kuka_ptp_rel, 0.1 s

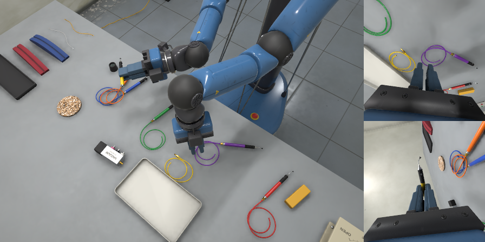R joints -35 19 81 -76 -67 -14, 660 -58 933, 86 -49 -14, -11 9 -99, 9. L joints -2 36 75 -13 -110 57, 635 242 865, 1 21 -98, -86 51 10, 13. Torso joints 613. Camera 826 429 1518, -29 -38 -88, -76 65 -3

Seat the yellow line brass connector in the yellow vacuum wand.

R: PTP_REL {A1 0.08, A2 -0.10, A3 0.03, A4 -0.32, A5 0.17, A6 0.07}
R: GRIP(0.4)
L: PTP_REL {A1 -1.11, A2 2.62, A3 -5.57, A4 -1.40, A5 1.61, A6 10.79}
